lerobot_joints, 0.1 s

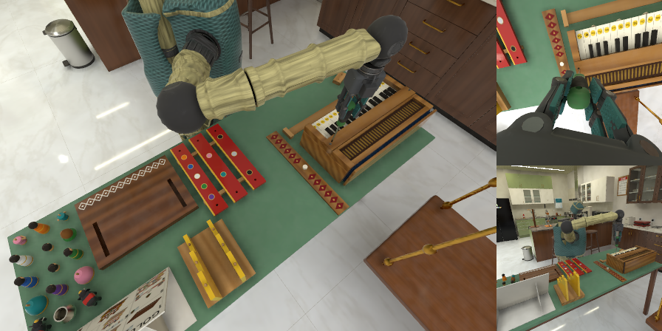R joints 148 60 50 100 118 98 -78, 655 -427 326, -1 1 -100, 94 35 0, 30. Torso joints 456. Base. Camera 481 -998 890, -12 47 -87, 97 23 -1
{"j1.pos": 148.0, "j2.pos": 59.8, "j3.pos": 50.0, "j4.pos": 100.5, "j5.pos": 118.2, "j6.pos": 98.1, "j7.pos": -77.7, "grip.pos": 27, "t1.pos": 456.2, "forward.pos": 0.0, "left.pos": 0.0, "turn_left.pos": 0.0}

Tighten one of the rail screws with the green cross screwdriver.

{"j1.pos": 146.1, "j2.pos": 60.8, "j3.pos": 53.0, "j4.pos": 100.8, "j5.pos": 117.1, "j6.pos": 99.6, "j7.pos": -102.4, "grip.pos": 0, "t1.pos": 456.2, "forward.pos": 0.1, "left.pos": 0.0, "turn_left.pos": 0.0}
